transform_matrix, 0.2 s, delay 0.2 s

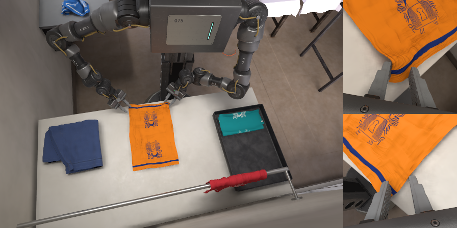R 235 -329 838, 25 52 -81, 83 -55 -10, 30. L 201 -76 839, 36 -46 -81, -66 -74 13, 30. Base. Camera 824 -180 2089, -40 9 -91, 6 100 7
right matrix: 0.500 0.828 0.254 0.235 0.649 -0.552 0.523 -0.329 0.573 -0.097 -0.814 0.838; gripper: 0.030
left matrix: 0.661 -0.657 0.363 0.201 -0.484 -0.743 -0.463 -0.076 0.573 0.131 -0.809 0.839; gripper: 0.030
base: 0.000 0.000 0.000

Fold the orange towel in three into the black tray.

right matrix: 0.488 0.830 0.271 0.240 0.647 -0.552 0.526 -0.356 0.586 -0.081 -0.806 0.852; gripper: 0.033
left matrix: 0.647 -0.660 0.382 0.198 -0.487 -0.743 -0.459 -0.051 0.587 0.111 -0.802 0.851; gripper: 0.034
